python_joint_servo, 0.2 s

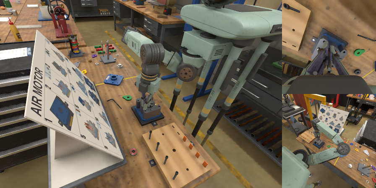R joints 51 107 -66 127 -62 98 -127, 547 102 67, 0 0 -100, 48 -88 1, 3. Torso joints 613. Base. Camera 812 504 524, -39 -66 -64, -89 46 7
arm.servo_j([0.885, 1.864, -1.151, 2.219, -1.084, 1.711, -2.208])
arm.gripper.move(0.003)
torso.move(0.613)
base.move(0.000, 0.000, 0.000)

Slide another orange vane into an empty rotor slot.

arm.gripper.move(0.013)
